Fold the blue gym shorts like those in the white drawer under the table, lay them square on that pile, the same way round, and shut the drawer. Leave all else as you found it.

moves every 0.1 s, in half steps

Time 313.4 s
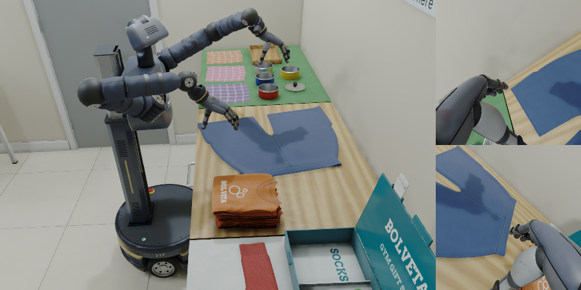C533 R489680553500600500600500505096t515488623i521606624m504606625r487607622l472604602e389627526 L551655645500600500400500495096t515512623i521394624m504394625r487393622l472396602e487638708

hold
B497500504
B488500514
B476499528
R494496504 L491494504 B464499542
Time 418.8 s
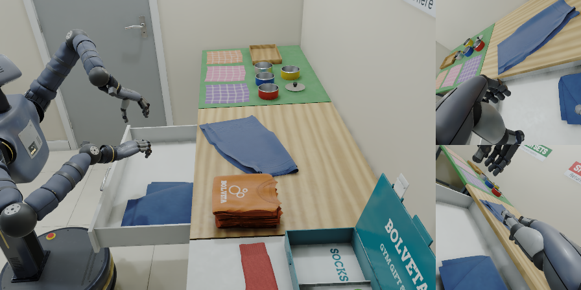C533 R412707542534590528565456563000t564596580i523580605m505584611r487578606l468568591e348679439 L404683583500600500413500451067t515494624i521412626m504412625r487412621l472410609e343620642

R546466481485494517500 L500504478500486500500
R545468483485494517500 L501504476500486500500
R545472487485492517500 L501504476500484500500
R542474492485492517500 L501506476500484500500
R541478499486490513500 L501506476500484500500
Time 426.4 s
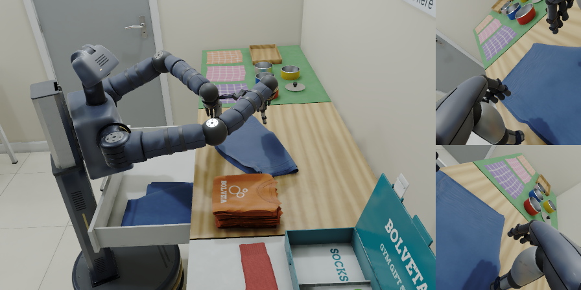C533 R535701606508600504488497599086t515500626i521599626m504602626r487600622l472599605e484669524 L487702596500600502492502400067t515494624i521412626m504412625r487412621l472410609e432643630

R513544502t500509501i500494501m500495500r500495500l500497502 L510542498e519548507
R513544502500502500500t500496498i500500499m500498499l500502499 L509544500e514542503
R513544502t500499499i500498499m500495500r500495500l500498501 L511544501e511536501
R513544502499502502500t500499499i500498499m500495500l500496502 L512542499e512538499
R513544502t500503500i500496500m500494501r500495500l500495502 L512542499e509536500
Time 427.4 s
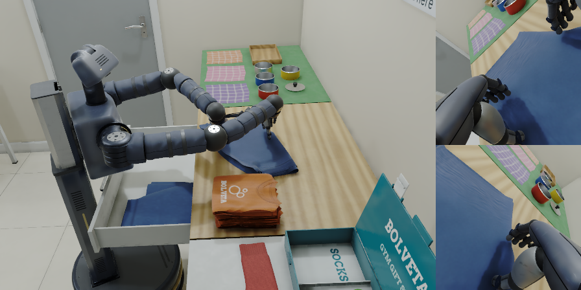C533 R541722607507600503491498600066t515508625i521588625m504589625r487590621l472591608e484679530 L492722596500600502492502400068t515495624i521412626m504412625r487411621l472410609e438662630

Rt500505500i500496500m500497500
Rt500497500i500501500m500501500l500499500
R498498499499502502500m500501500
Ri500502500m500501500 L499500502
R500500500500500500500l500501500
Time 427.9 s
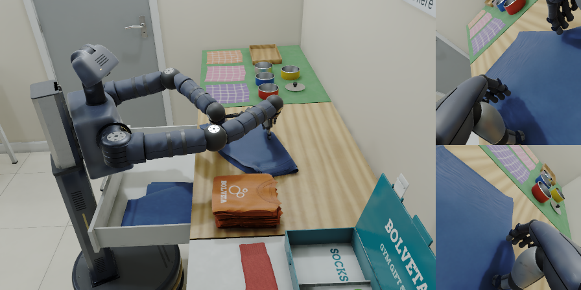C533 R541722607506600503492498600068t515506625i521588625m504589625r487590621l472590608e484679530 L492722596500600502492502400068t515495624i521412626m504412625r487411621l472410609e438663630

hold
L498502499
R500510500 L500510500
R502522501 L500520500
R502526501 L500524500
R501524503 L500522500
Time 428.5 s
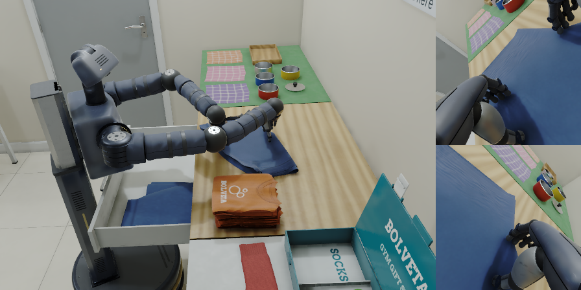C533 R541726607506600503491498600068t515506625i521588625m504589625r487590621l472591608e484681531 L492725596500600502492502400068t515495624i521412626m504412625r487411621l472410609e439665630

R499518502
R500512500 L500498500
R500514500 L500500500
Rt501500500 L502506501
L502506501
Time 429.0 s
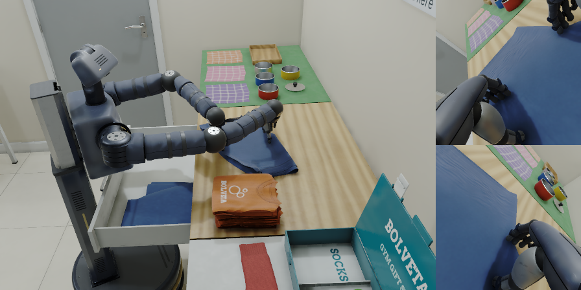C533 R541727607507600503491498600069t514505625i521588625m504589625r487589621l472591608e483681531 L491727596500600502492502400069t515495624i521412626m504411625r487411621l472410609e439666629

L502504501
L502504501
Rt502501500i500501500 L502506501
hold
L502506501
Rt502501500
Ri501501500
Rt503501500 Li500500499
hold
Rt502502500r500497500l500497501 Lt500498500i500502500m500502501r500502500l500501500
R503514499t501508501i500497500m500498500r500494500l500494501 Lt501491500i500504500m500503500r500507500l500506500
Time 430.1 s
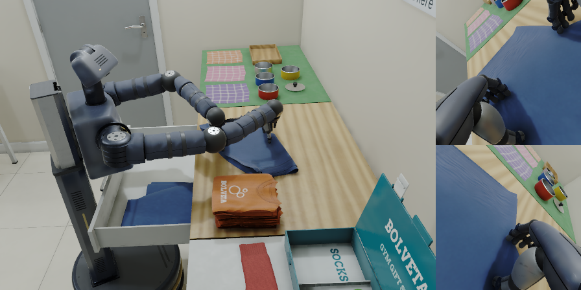C533 R541727607507600503491498600069t514505624i521588625m504589625r487588621l472589609e483681532 L491727596500600502492502400068t515495624i521412625m504412626r487412621l473412610e439666630

Rt501515500i500493500m500496499r500494500 Lt501483499i500509500m500505499
R500514500t501518500i500491500m500495500 L502508501t501479499i500510500m500506499r500505500
Rt502520499i500491500m500495500r500497500l500498500 L502508501t500485499i500508500m500506500r500505500l500503500
R502514501t502518498i500491500m500494500r500496500l500496500 Lt500492499i500506500m500506500r500507500l500506500
Rt502512498i500493499r500495500l500497500 Lt500497500m500505500r500507500l500506500
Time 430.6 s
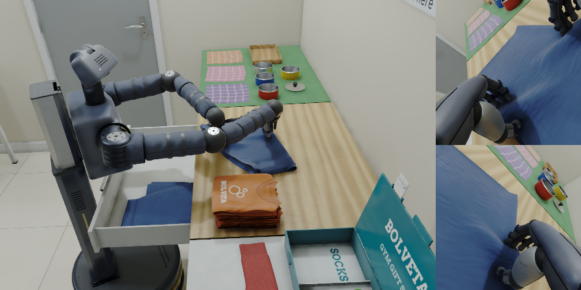C533 R541727607507600503491498600043t515522623i521579626m504581625r487580621l472582610e483681531 L491727596501600502492502400041t515477623i521423625m504420625r487423622l472421609e439666630

Rt501504500i500497500r500498500l500498500 Lt500502500i500501500m500503500r500502500l500502500
Rt500494501i500501500m500501500r500502500l500502500 Lt500507501i500497500m500499501r500496500l500496500
Rt500489501i500504500m500502500r500504500l500503500 Lt500510501i500495500m500496501r500493500l500495500
Rt500488501i500505500m500502500 Lt500510501i500495500r500494500l500495500
Rt500487501 Lt500510500i500496500m500497500
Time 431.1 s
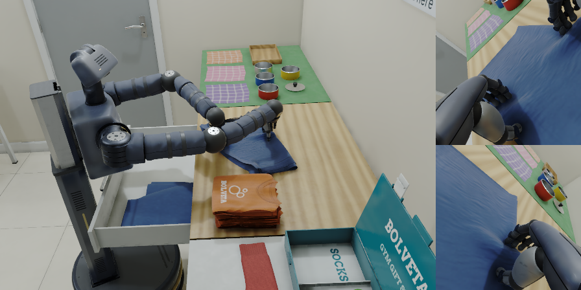C533 R541727608507600503491497600049t514518624i521581625m504582625r487582622l472584610e483682531 L491727596501600502492502400051t515484624i521419625m504419625r487418622l472416609e439666630

Rt501488501i500503500 Lt500509500i500497500m500497500
Rt501489500 Lt500508500
Rt502492500i500499500m500498500r500498500l501498500 Lt500501500i500499500m500499500r500503500l500503500
Rt501502500m500499500r500494500l501494500 Lt500493500i500503500m500502500r500506500l500506500
Rt501511500i500495500m500498500 Lt501484499i500507500m500504500
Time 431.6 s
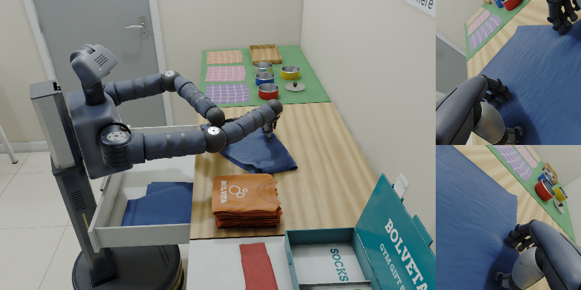C533 R541727607507600503491498600054t514512624i521582625m504581625r487579622l473580610e483682532 L491727596501600502492502400054t515487624i521418625m504418625r487421622l472420609e439666630

R504512497t502517499i500492500m500497500 Lt501477497i500511499m500506499
Rt502522497i500490499m500496499 Lt502475495i499513499m500508499r500502500l500502500
Rt502522496i500488499m500494499r500497500l500498500 Lt501485497m500507499r500505500l500504500
Rt501514498m500494500r500495500l500495500 Lt500495499i500506499m500505500r500505500l500505500
Rt500504500i500494500r500494500l500494500 L501506498t499504502i500502500m500502501r500503500l500503500
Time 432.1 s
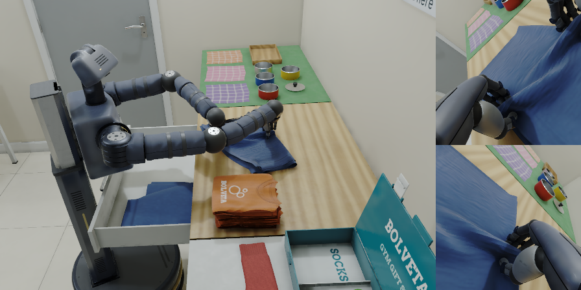C533 R541727608507600503491497600022t516535621i521571625m504573624r487573622l473575610e483682532 L491727596501600502492502400021t516464621i521430624m504427624r487428622l472426609e439666630

R502512496t500498501m500497500r500494500l500494500 Lt499512503i500498501m500499501r500498500l500499500
Rt499496501m500497500r500494500l500495500 Lt499517503i500495501m500497501r500496500l500496500
Rt499495502i500498500l500496500 Lt499516502i500495501
Rt499495502r500497500 Lt499513501i500495500
R504514497t500495501i500499500l500498500 Lt500511501i500496500
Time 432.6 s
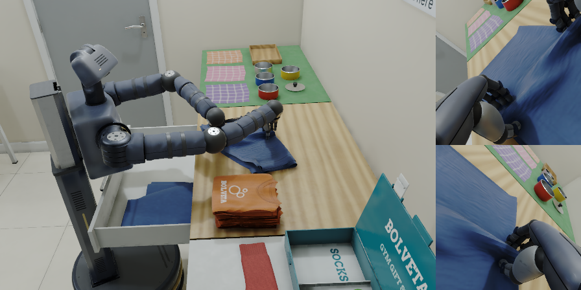C533 R541727608507600504491497600022t516533623i521570625m504570625r487567622l473568610e483682531 L491727596501600502492502400041t515481624i521425625m504425625r487424622l472422609e439666629

Rt500495501r500498500 Lt500509501m500498500
Lt500503500m500499500r500503500l500503500
Rt499494501i500500501m500501500r500501500l500501500 Lt501492499i500503500m500502500r500506500l500505500
Rt499491502i500502501m500503501r500505500l500506500 Lt501482497i500509499m500505499r500505500
Rt499489502i500503500m500503501r500508500l500508500 Lt502473494i500514498m500507499
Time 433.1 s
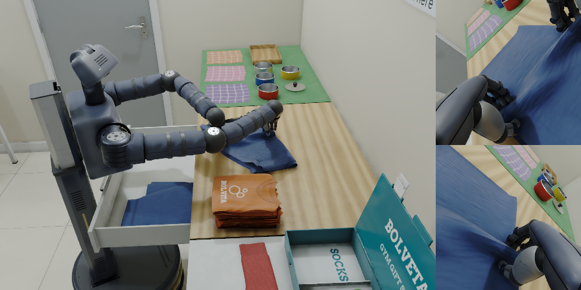C533 R541727608507600504491497600027t515529623i521570626m504572625r487569622l473571610e483682532 L491727596501600502492502400030t515472623i521429625m504427624r487429622l472427609e439666630

Rt500489502i500504500 Lt502478494m500507498r500502500l500502500
R502514496t500489501 Lt501491498m500505500r500504500l500505500
Rt500488501i500504500m500501500 Lt499502502i500504500m500503501r500505500l500506500
Rt500488501 L501506498t499506503i500502500r500504500
Rt500495501i500501500m500499500r500497500l500497500 L501508498t499506502i500501500r500503500l501503500
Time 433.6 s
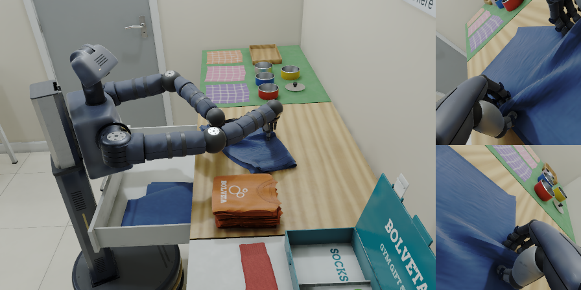C533 R540727608507600503491497600037t514522624i521573625m504574625r487574622l473575610e483682531 L491727596501600503492503400015t516463622i521434625m504432625r487435622l472433609e439666630

Rt501504500i500497500m500498499r500494500l500494500 L501508498497502501500t499507502i500499500m499500500r500500501l501500500
Rt502513498i500493499m500496499 Lt499510502i500497500m500498500r500496500l500495500
R504514497t502520495i500489498m500494498 Lt499512502i500495501m500496501r500493500l500493500
Rt502516496i500492498m500496499 Lt500511502i500495501l500494500
Rt500505499i500495499m500498500r500498500l500498500 L501506498t500511502i500495501m500497501
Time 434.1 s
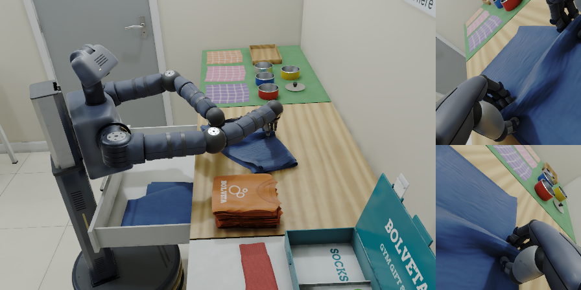C533 R541727607507600503491497600014t516538620i521566624m504568624r487568622l472570610e483682531 L491727596501600502491502400028t515473624i521431625m504430625r487429622l473427609e439666630

Rt500498502i500498501m500499501r500496500l500497500 Lt500507501i500498501m500499501r500501500l500501500
R504512497t499496502i500499501m500500501 Lt500505501
R504514497t499495502i500500501m500500501r500497500l500497500 Lt500501500i500499500m500499500r500504500l500503500
Rm500499500r500497500l500497500 Lt500494499i500502499m500501499r500505500l500505500
Rt499495501m500499500 Lt501488498i500505499m500503499
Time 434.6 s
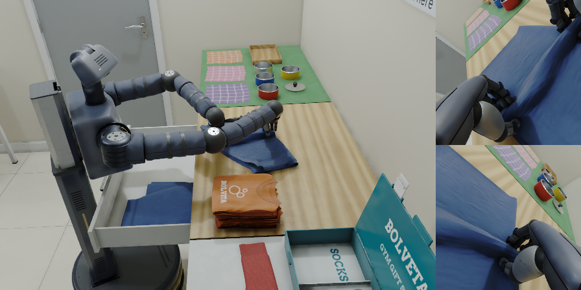C533 R541727608507600504491497600016t516535622i521565625m504567625r487564622l472565610e483682531 L491727596501600501491502400029t515474624i521431625m504430625r487433622l472431609e439666630

Rt499495501r500500499l500500499 Lt502479495i500510498m500505499
Rt499493502i500502501m500500501r500503499l500503500 Lt503472490i499514496m500508498
Rt499492503m500501501r500504500l500505500 Lt502480492r500502500l500502500
Rt499493502r500501500l500501500 L503506499t501490496i499509498m500505499r500503500l500503500
Rt500502500i500498500m500498499r500495500l500496500 Lt500494498i500508498r500503500l500503500
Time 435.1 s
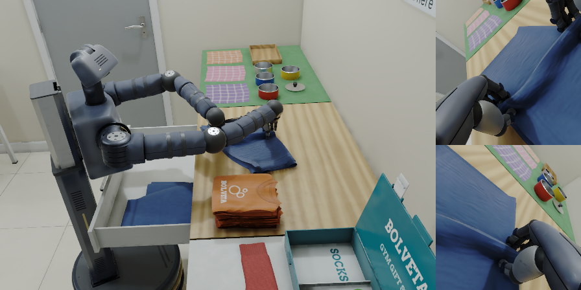C533 R541727608507600504491497600018t516533623i521565625m504567625r487566622l472567609e483682531 L491727596501600502491502400006t517457620i520437624m504435624r487436622l472434609e439666630

R504514497t501510497i500494498m500495498 L501508498t501491497i500510498m500505499r500503500l500503500
Rt502519494i500489497m500493498 L501508498t501489496i500511497m500506499r500503500
Rt502524490i499486495m500493497l500498500 Lt501485494i500513497m500507499l500502500
Rt502523490i499486496m500493498r500498500 Lt502482491i499515495m500508498r500502499l500502500
Rt502522490m500493498l500498500 Lt502481491r500503499l500502500
R503514499i500486495m500493498r500497500 Lt502480490i499516494m500509497l500502500
Rt503523489i500485495m500492498r500496500l501498500 L501508498499500502500
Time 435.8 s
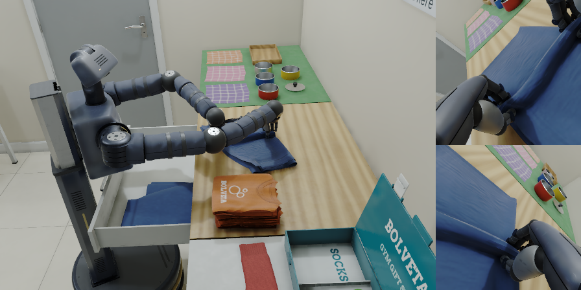C533 R541727607507600504491497600006t516540622i521561624m504562624r487561622l472561609e483682531 L492727596501600502491502400004t517457621i520438625m504437625r487440622l472439609e439666630

Rt503524489i500484495l501498500 Lt502479490i500517494r500502500l500501500
Rm501492497 Lm501509497
R501514498t503525488i499484494m501491497r501497499l500498500 Lr500502500l500501500
R501514498i498483494r501497499 Lt502479489i499518494r500502500
Lm500510497
Rt503526488m500491497l500499500 Ll500501500
Ri500483493r500497500 Lt502478489r500502499
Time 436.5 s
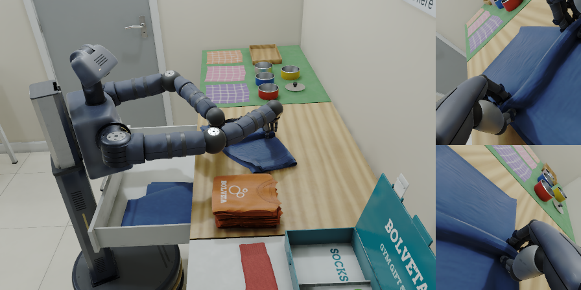C533 R541727607507600504491497600006t516540622i521560625m504560625r487558623l472558609e483682531 L491727596501600502491502400004t517457621i521438625m503438625r487442622l472441609e439666630

Rt503527487l500499500 L502508496i499518493m501510496r500503499l500501500
Ri500482493m500490496r500496499l500499500
L501508498t502477488
hold
R503516499
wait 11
R501508498 L502500496
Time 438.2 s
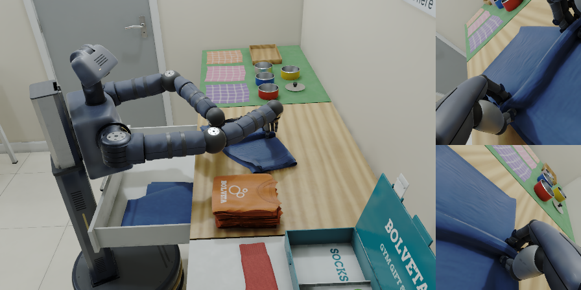C533 R541727607507600504491497600005t517540623i522560625m503560625r487557622l472557609e483682531 L491727596501600502491502400004t517457621i522438625m504438625r487443622l472442609e439666630

R501494498e500486500 L502486496e500484500
R503476499l500499500e499466502 L503468499e500464500
R500456500t502528486e500454500 L500452500i498519493l500501500e499454502
R498448499e500456500 L497450501e499456502
R500452500e500458500 L498456499i499519493e500458500
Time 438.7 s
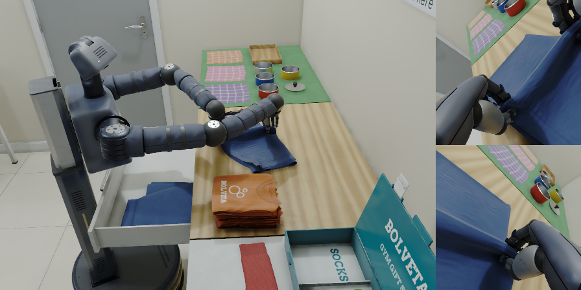C533 R541719607507600503491498600004t517540623i522560625m503559625r487556622l472556609e483673531 L492718596500600502491502400003t517457621i520438625m504440625r487443622l472442609e439657630

R500462500i498482493e500460500 L500462500e500460500
R500460500e500458500 L500460500e500460500
R500462500e500460500 L500464500e500462500
R499474502r500497500e499468502 L498476499e500470500
Lt502476488m500509496
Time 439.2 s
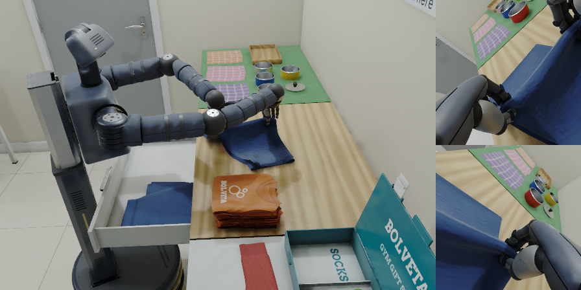C533 R541709607507600503491498600004t517540623i522560625m503559625r487556622l472556609e483663531 L492708596500600502491502400003t517457621i521438625m504440625r487443622l472443609e439646630

R500500500
Lr501502500
hold
hold
hold
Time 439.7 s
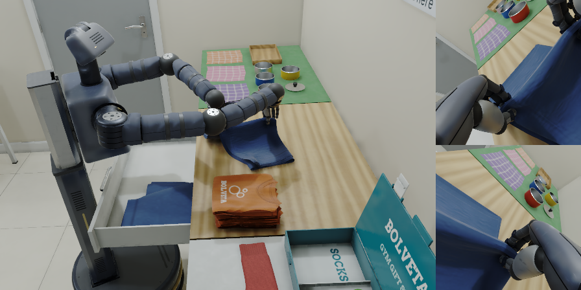C533 R541709607507600503491498600004t517540623i522560625m503559625r487555623l472556609e483663531 L492708596500600502491502400003t517457622i521438625m503440625r488443622l472443609e439646630

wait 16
Li499520493
hold
R500496500e500498500 L499496502l500501500e502496501
R500488500e500490500 L499488502m501509496r500502499e501490503
R500478500e500478500 L498478499t502475487e500478500
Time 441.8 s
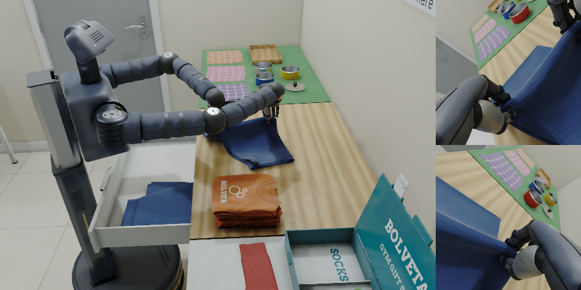C533 R541707607506600503491498600004t517540623i522560625m503559625r487555623l472556609e483662531 L492706596500600502491502400003t517457622i519438626m504440625r488444622l472444609e439645630

R498468499e500468500 L498468499e500468500
R498456499e500460500 L498458499e500460500
R500448500e500454500 L498450499e500452500
R499450502e499454502 L498448499e500454500
R499452502e500454500 L500450500e500456500
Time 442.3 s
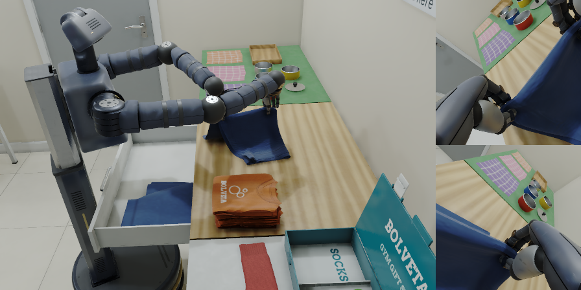C533 R541695607507600503491498600004t517540623i522560625m503559625r487555623l472556609e483651531 L492694595500600502491502400003t517457622i519438626m504440625r487444622l472444609e439634630

R500458500e500458500 L499460502e500460500
R501464498e500464500 L499464502e500464500
R500464500e500466500 L498466499e500466500
R500466500e500468500 L498468499e500466500
R498466499e500468500 L498466499e500466500
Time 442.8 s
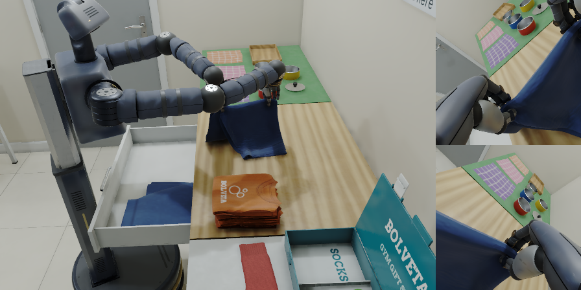C533 R541685607507600503491498600004t517540623i522560625m503559625r487555623l472556609e483640531 L492684596500600502491502400003t517457622i519438626m504440625r487444622l472444609e439624630

R498460499e500462500 L498460499e500462500
R500456500e500458500 L498458499e500458500
R499460502e499460502 L500460500e500460500
R499460502e500460500 L500460500e500460500
R500462500e500462500 L497462501e502462501
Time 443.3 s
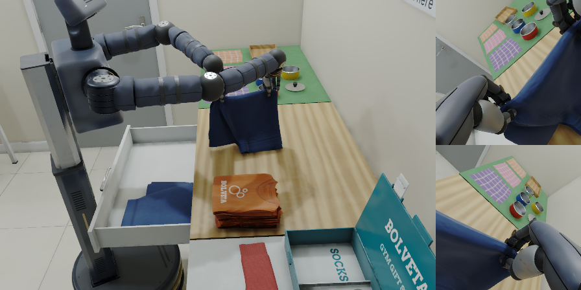C533 R541674607507600503491498600004t517540623i522560625m503559625r487555623l472556609e483630531 L492673596500600502491502400003t517457622i519438626m504440625r487444622l472444609e439613630

R500460500e500460500 L497460501r500502500e502462501
R498456499e500458500 L498458499e500460500
R498454499e500456500 L498456499e500458500
R498456499e500456500 L498456499e500456500
R500458500e500456500 L500458500e500456500
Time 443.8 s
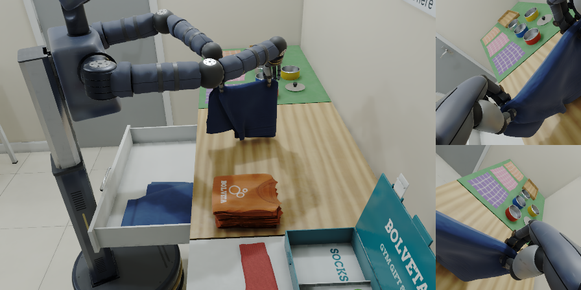C533 R541663607507600503491498600004t517540623i522560625m503559625r487555623l472556609e483618531 L492662596500600502491502400003t517457622i519438626m504440625r487445622l472444609e439602630

R500464500e500460500 L500464500e500460500
R500472500e499468502 L500472500e500468500
R499484502e500482504 L498484499
hold
hold
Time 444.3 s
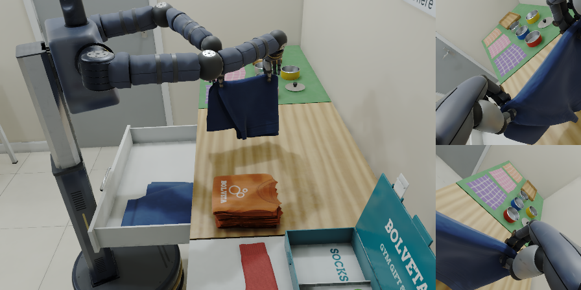C533 R541658607506600503491498600004t517540623i522560625m503559625r487555623l472556609e483611532 L492657596500600502491502400003t517457622i519438626m504440625r487445622l472444609e439595630

hold
hold
hold
hold
hold
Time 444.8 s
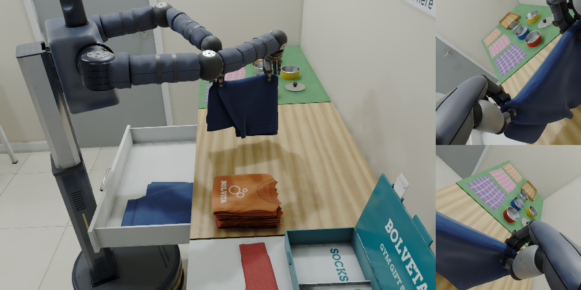C533 R541658607506600503491498600004t517540623i522560625m503559625r487555623l472556609e483611532 L492657596500600502491502400003t517457622i519438626m504440625r487445622l472444609e439595630

hold
hold
R498498499
hold
hold
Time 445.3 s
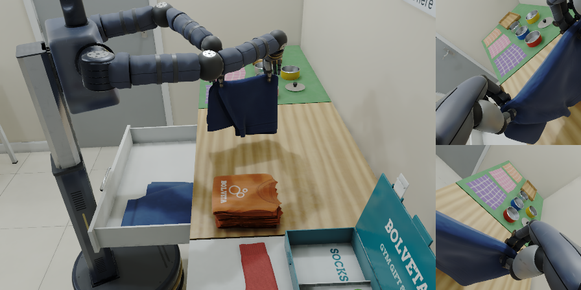C533 R541658607507600503491498600004t517540623i522560625m503559625r487555623l472556609e483611531 L492657596500600502491502400003t517457622i519438626m504440625r487445622l472444609e439595630

hold
hold
hold
hold
hold
